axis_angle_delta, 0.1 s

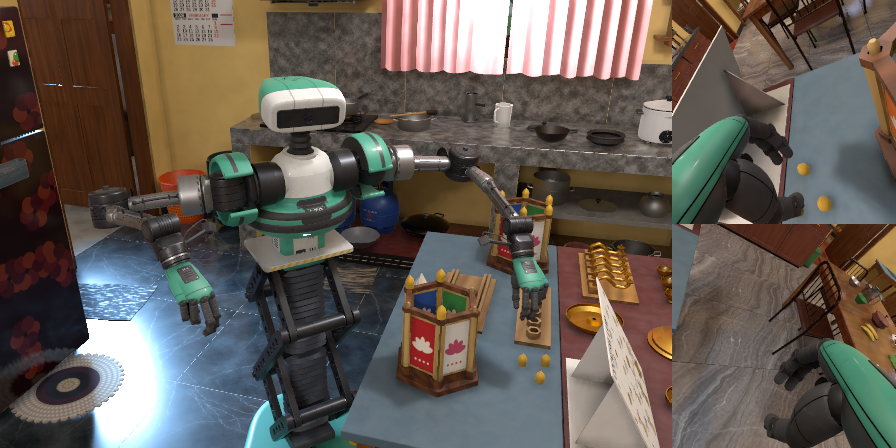R 397 -400 331, 0 0 -100, 96 26 0, 34, tips 15 22 124, 24 71 125, 6 71 125, -10 40 66, -21 39 60. L 501 405 183, 0 -2 -100, -95 30 0, 39, tips 15 -20 124, 24 -74 125, 6 -74 125, -10 -40 66, -21 -39 59. Base. Camera 1491 -624 1031, -82 41 -40, 45 89 -2

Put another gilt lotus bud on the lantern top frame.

right gripper: 3.5; thumb: 0.0 0.0 0.0; index: 0.0 0.0 0.0; ring: 0.0 0.0 0.0; little: 0.1 0.0 -0.1
left position: 0.2 1.9 -5.1; rotation: 0.06 -0.11 0.99 1.6; gripper: 4.0; thumb: 0.0 0.0 0.0; index: 0.0 0.0 0.0; middle: 0.0 0.0 0.0; ring: 0.0 0.0 -0.1; little: 0.0 0.0 0.0
base: 0.0 0.0 0.0
